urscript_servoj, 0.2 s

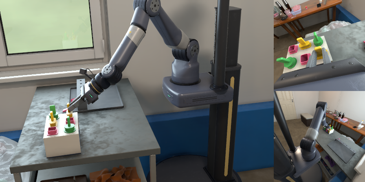R joints -31 52 83 -98 27 120, 658 247 135, 81 -3 -58, -3 -100 0, 21. Torso joints 518. Base. Camera 619 1528 683, -18 -91 -36, -98 21 -4
servoj([-0.5455, 0.9031, 1.4433, -1.7157, 0.4673, 2.0894])
rq_move(207)
set_torso([0.518])
set_base([0.000, 0.000, 0.0000])

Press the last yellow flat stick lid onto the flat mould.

servoj([-0.5444, 0.9022, 1.4442, -1.7003, 0.4660, 2.0738])
rq_move(252)
